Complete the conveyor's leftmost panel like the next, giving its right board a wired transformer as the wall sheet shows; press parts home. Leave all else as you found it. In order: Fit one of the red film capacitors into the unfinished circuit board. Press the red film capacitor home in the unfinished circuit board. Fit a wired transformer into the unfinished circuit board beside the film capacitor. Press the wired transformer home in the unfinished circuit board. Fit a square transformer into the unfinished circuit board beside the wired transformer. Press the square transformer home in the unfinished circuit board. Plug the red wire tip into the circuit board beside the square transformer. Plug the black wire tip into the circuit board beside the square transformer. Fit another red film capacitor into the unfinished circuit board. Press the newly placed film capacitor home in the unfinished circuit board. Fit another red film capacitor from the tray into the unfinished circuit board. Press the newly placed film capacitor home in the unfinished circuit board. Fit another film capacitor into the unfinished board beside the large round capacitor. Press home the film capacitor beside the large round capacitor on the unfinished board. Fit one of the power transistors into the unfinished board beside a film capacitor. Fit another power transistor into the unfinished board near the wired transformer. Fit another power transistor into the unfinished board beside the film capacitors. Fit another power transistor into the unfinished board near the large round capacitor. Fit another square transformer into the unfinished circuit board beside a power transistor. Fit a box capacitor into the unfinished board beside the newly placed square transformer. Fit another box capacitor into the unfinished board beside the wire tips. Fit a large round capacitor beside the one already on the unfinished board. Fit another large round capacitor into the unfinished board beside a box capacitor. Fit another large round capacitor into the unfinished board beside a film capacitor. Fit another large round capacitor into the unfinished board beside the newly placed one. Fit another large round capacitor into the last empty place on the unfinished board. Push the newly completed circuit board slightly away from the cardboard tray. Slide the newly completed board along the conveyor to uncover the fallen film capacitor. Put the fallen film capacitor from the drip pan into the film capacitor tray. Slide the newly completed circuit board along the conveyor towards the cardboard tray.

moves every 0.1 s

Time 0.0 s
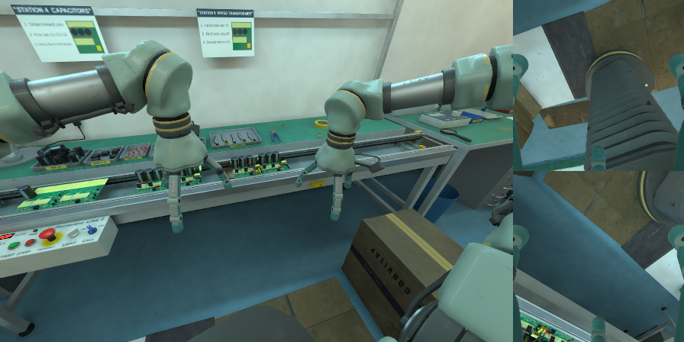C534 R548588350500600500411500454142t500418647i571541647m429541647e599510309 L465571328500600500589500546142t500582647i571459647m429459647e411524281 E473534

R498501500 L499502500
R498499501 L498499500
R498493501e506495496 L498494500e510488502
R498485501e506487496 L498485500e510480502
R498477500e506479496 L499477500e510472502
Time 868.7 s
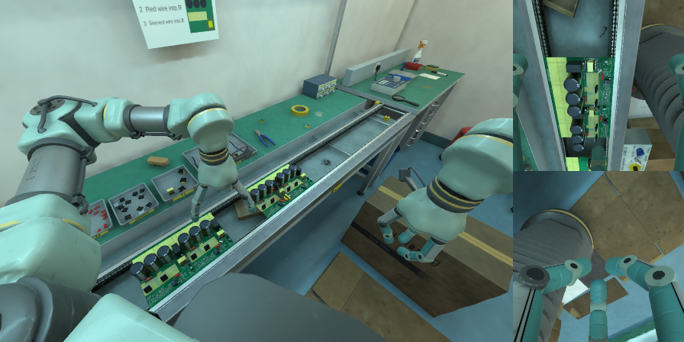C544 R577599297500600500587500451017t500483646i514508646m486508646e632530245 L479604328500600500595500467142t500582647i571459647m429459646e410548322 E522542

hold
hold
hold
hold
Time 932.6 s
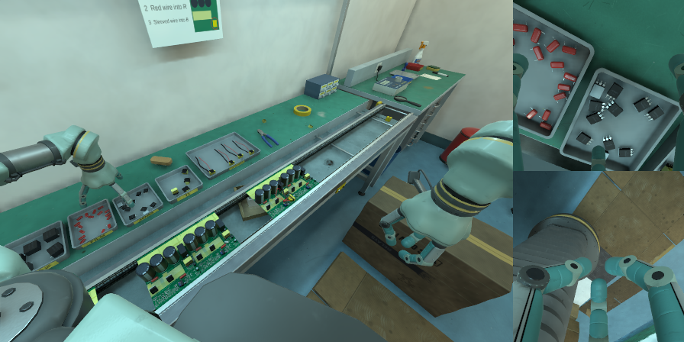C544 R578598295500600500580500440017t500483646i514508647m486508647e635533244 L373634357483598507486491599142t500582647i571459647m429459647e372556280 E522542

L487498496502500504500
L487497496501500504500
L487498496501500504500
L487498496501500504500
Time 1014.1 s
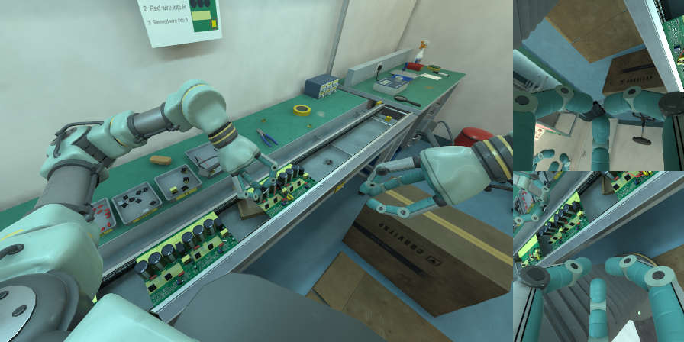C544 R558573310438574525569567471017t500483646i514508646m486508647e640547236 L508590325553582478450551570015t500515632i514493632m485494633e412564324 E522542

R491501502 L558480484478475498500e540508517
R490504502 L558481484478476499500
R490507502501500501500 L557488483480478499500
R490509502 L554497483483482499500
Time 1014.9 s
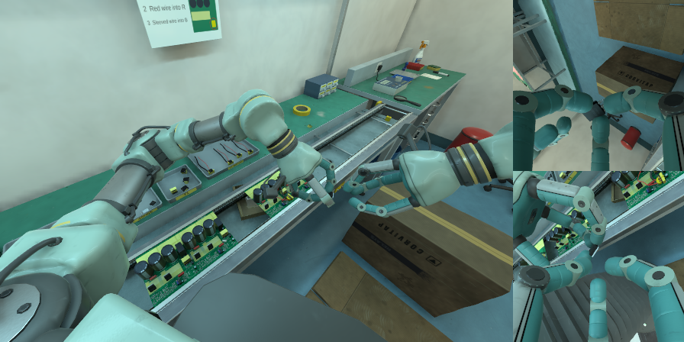C544 R552576312434571527566571474017t500483646i514508646m486508647e639551240 L541586317566571473433571522015t500514632i514493632m485494633e440571332 E522542

R500501498 L502503496
hold
hold
Lm510500495
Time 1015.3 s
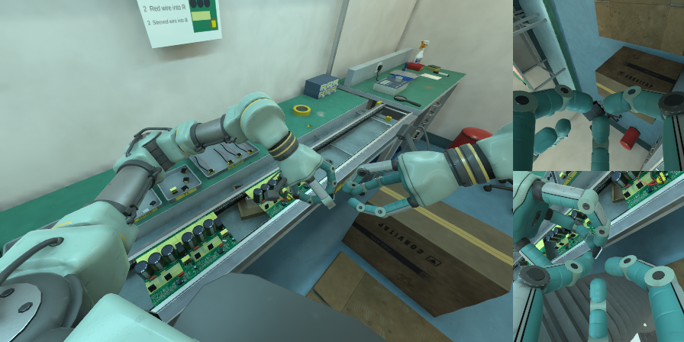C544 R551577312434571527566571474017t500483646i514508646m486508647e639551240 L542587316566570473433571521015t500514632i514493632m485494633e440571332 E522542

hold
R500500497 L502501497
R499500497 Lt500498498i494503496m507502496
hold
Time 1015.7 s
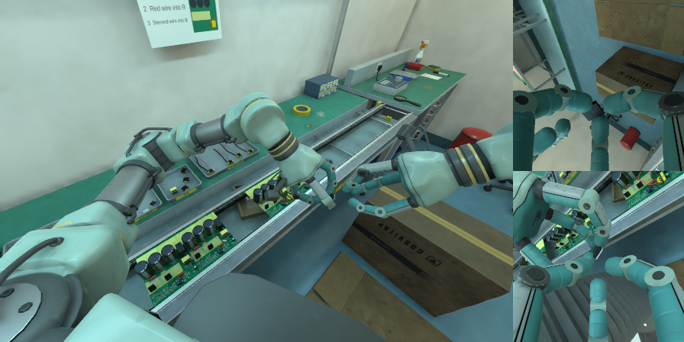C544 R551576312434571527566571474017t500483646i514508646m486508647e639551240 L542587316566570473433571521015t500514632i514493633m485493633e440571332 E522542

hold
Li493502496
hold
hold
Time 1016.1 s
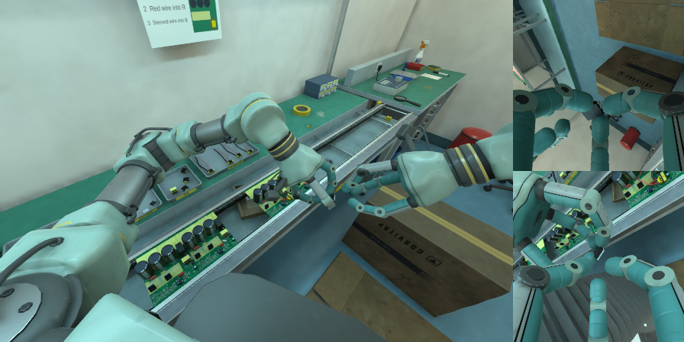C544 R551576312434571527566571474017t500483646i514508646m486508647e639551240 L542587316566570473433571521014t500514631i515494632m485494632e440571332 E522542

B496499507
B489498520
B481495535
L499499494501500500500 B474492548
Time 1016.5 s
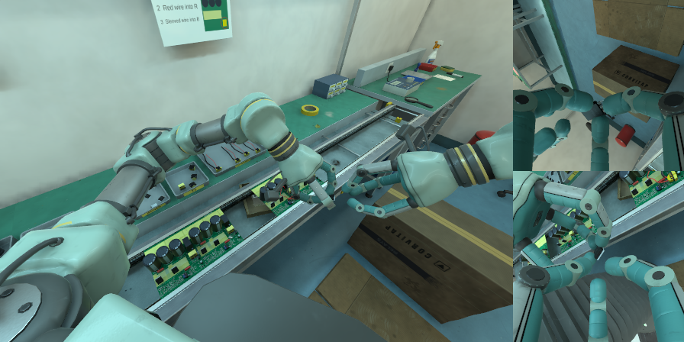C543 R551576312434571527566571474017t500483646i514508646m486508647e638551240 L541587316566571473433571521014t500514631i515494632m485494632e440571332 E522542

B465489558
B457486567
B449482576
Li492500496m507502496 B446479576
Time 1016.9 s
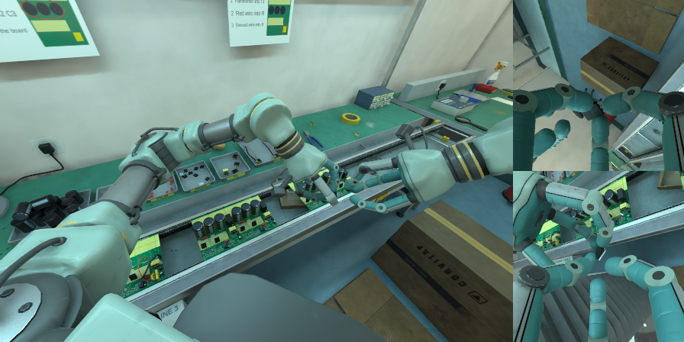C542 R556576318435571527566570475017t500483646i514508646m486508647e647554249 L548587322566570474433571522014t500514631i515494632m485494632e453573340 E522542

L512506506 B450479571
B458483567
B467488565
B474493556
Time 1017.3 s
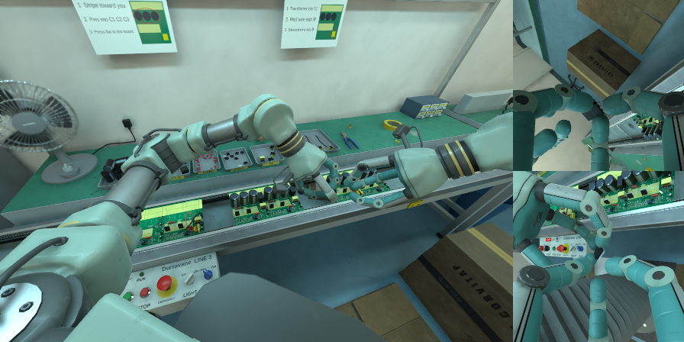C541 R556577323434570527565571475017t500483646i514508646m486508647e641555258 L547588327565571474432570523014t500514631i514493632m485494633e445574343 E522542

L497502508 B481496544
B488498530
B494499516
B499501509
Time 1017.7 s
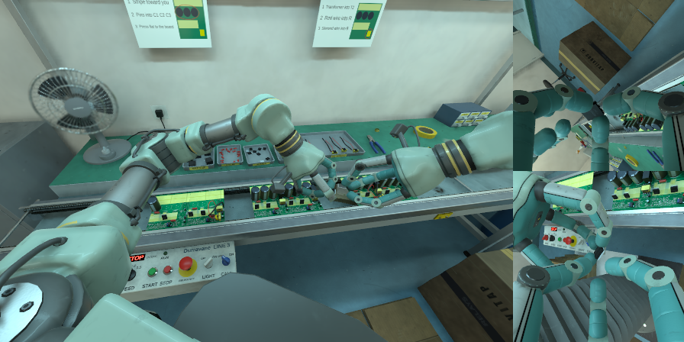C542 R556577322435571527566571474017t500483646i514508646m486508647e643554255 L547588326566571474433571522014t500514631i514493632m485494633e449574343 E522542

B500506513
Lt500499500m508502496 B500513526
B498520540
B498526552
